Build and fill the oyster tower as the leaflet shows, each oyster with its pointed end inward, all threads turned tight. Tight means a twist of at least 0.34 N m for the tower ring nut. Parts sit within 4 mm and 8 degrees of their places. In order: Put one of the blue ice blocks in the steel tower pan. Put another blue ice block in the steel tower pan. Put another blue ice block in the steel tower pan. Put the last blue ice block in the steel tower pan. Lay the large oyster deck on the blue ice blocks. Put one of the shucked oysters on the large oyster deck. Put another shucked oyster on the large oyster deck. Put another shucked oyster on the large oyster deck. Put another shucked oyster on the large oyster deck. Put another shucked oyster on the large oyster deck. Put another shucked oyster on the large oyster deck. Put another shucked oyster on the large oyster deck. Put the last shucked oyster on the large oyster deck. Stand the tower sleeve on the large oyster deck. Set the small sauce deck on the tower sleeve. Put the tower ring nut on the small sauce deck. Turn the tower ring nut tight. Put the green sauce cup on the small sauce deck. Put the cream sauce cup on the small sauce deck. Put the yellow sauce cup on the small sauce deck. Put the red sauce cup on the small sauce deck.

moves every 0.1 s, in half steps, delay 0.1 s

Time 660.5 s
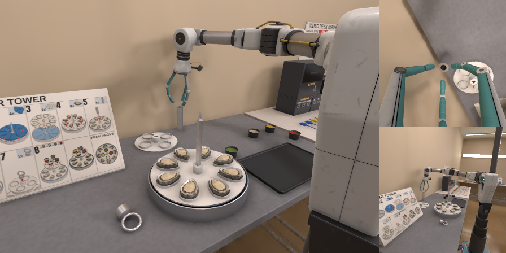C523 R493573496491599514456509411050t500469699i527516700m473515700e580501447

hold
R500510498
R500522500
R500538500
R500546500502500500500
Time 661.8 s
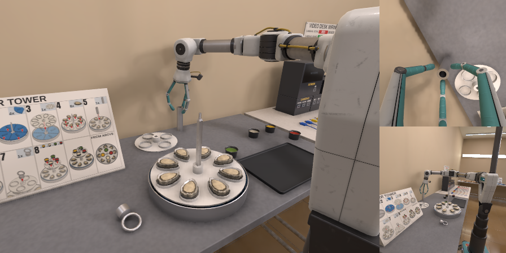C523 R493583497491598515456510411045t500471699i524514700m475514700e580506447

Rt500505500i495497500m504497500
Rt500505500i495497500m504497500
Rt500505500m504497500
Rt500505500i495497500m504498500
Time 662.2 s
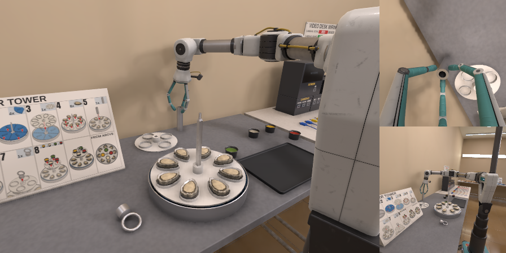C523 R493583497491598515456510411031t500478699i519511700m481511700e580506447

Rt500505500i495497500m504498500
Rt500501500i499499500m501500500
Rt500505498i493496497m508496497
Rt500510496i486492494m514492494
Rt500514495i481489492m518489493
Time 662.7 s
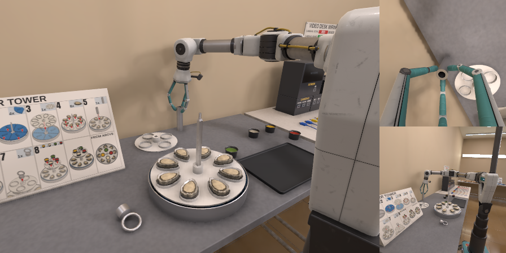C523 R493583497491598515456510411027t500480699i517510699m483510699e580506447

R500496496t500511497i485491495m514491495
Rt500508498i488493496m511493496
R500492496
R500478496
R501460492
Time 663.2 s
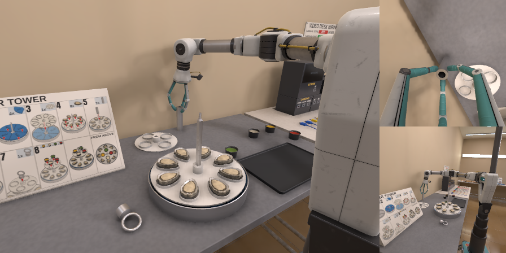C523 R493582497491598515456510411027t500480699i517510699m483510699e580506447

R504436478
R508416459500498500500
R510400435500496500500t500510497i486492495m513492495
R514390416500494500500t500511497i484491494m515491495e536446502
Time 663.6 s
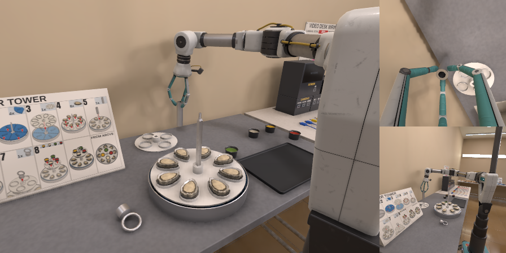C523 R494572493491598515456510411026t500481699i517510699m483510699e583501447

R516386404500492500500t500512496i482490493m517490494
R518386398500492498500
R519390392498492498500
R517392390498492498500
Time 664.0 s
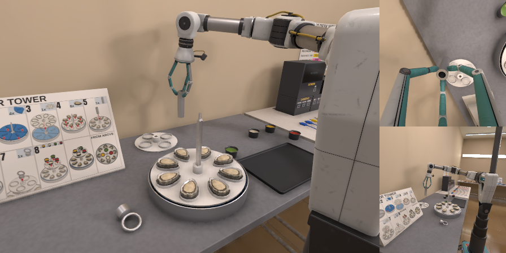C523 R496555478490598515460510409026t500481698i517510699m483510699e590492447

R519396386498492498500
R520398383500490500500
R520402379500490500500
R522406377500490498500
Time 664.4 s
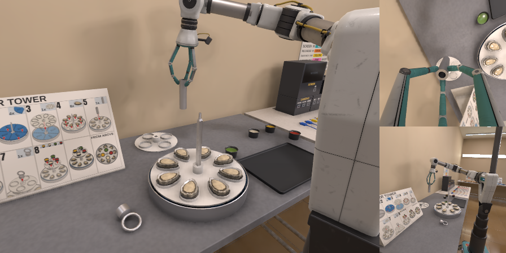C523 R499540461489598515464510407026t500481698i517510699m483510699e594486446

R522410375498492498500
R521414373498492498500e507456487
R521418369498490498500
R523422367500490498500
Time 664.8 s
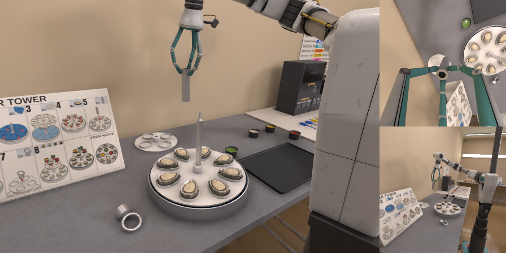C523 R503527442489598514469510406026t500481698i517510699m483510699e595479444

R522428363500490498500
R522436363500492500500
R522442359498492500500
R524450357498492500500
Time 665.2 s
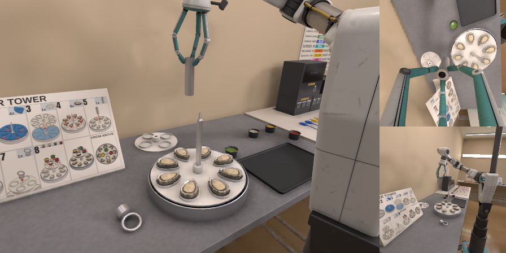C523 R506517421488598514473510404026t500481698i517510699m483510699e593472442

R523462353498492498500e478460480
R525476353500492498500
R524496361500492498500
R521514373
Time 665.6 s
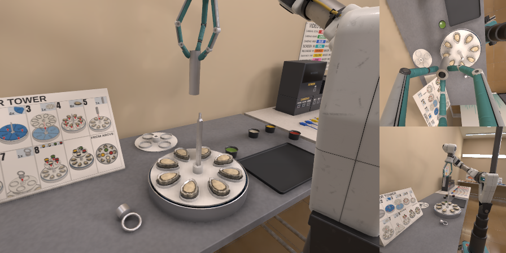C523 R510512399488598513477510403026t500481698i517510699m483510699e588465438

R517530406498494500500
R512536437
R507530465
R504518481
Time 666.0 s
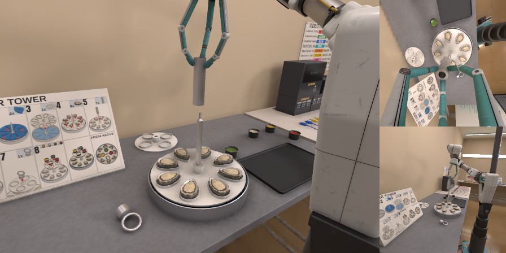C523 R512517388488598512480510403026t500481698i517510699m483510699e584465437

hold
hold
hold
hold
R502506498498500498500
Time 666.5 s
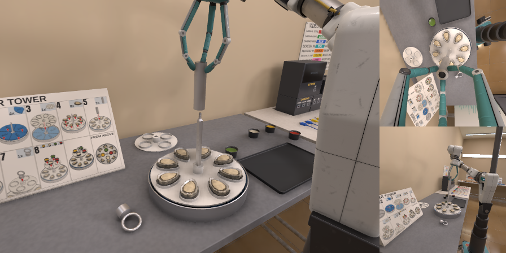C523 R512519387488599512480509402026t500481698i517510699m483510699e584465437

R504516498496500498500
R504524498
R504526496
R502526496
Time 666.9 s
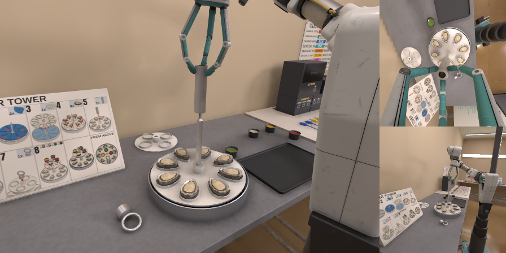C523 R513522387488599510480508402026t500481698i517510699m483510699e585467438

R502524496
R500524496
R500524496
R500526496
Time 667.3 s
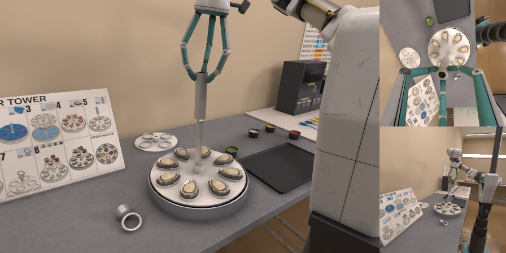C523 R513526387488599510480507402026t500481698i517510699m483510699e584469439

R500528496
R500534498
R500542498
R502556496
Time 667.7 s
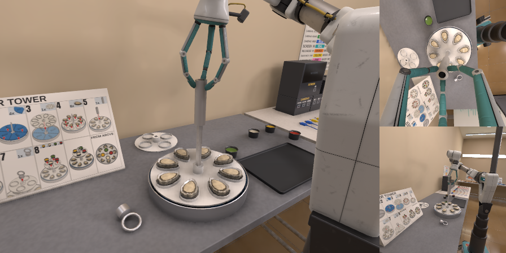C523 R513532387488599510480507402026t500481698i517510699m483510699e584471440

R502570496
R502582496e501536514
R500588496e501536514
R500592496
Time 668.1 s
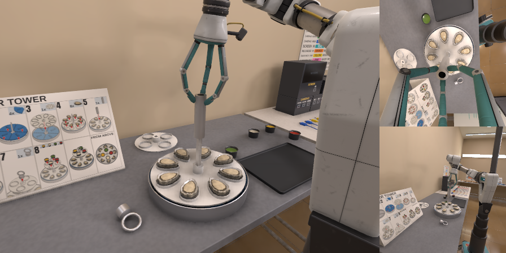C523 R513544387489599510480508402026t500481698i517510699m483510699e583476442

R500592496
R500588496
R502580498
R502566496
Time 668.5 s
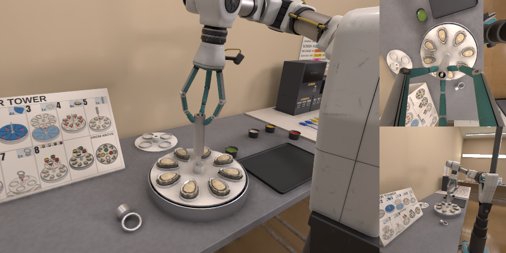C523 R513558387489599510480508402026t500481698i517510699m483510699e581483444

R502552496t500508498i486492495m513492495
R500532496t500503500i495497499m504497499
Rt500499500i501500500m499500500
Ri501501500m499501500
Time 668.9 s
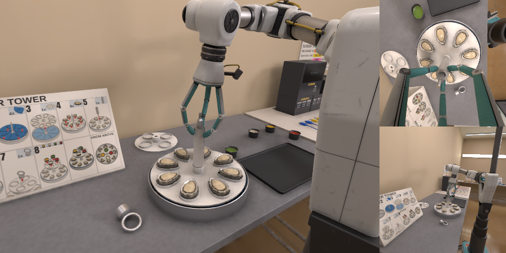C523 R513564387489599510480507402028t500480699i518510700m482510699e580486444

Rt500498500i501501500m499501500
R500500498t500498500i502501500m498501500
Rt500494500i506503500m495503500
Rt500494500i506503500m494503500
